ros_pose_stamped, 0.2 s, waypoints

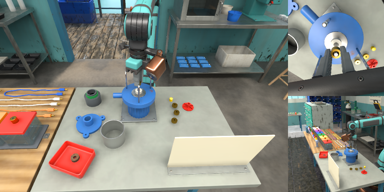R 388 -53 183, 0 0 -100, -87 50 0, 19. Camera 927 -60 582, -75 4 -66, 4 100 2
pose: {position: {x: 0.3883, y: -0.0527, z: 0.1834}, orientation: {x: 0.500, y: -0.866, z: 0.000, w: 0.000}}
gripper: {position: 0.0194}

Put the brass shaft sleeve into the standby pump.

pose: {position: {x: 0.3880, y: -0.0527, z: 0.1705}, orientation: {x: 0.500, y: -0.866, z: -0.001, w: -0.001}}
gripper: {position: 0.0111}
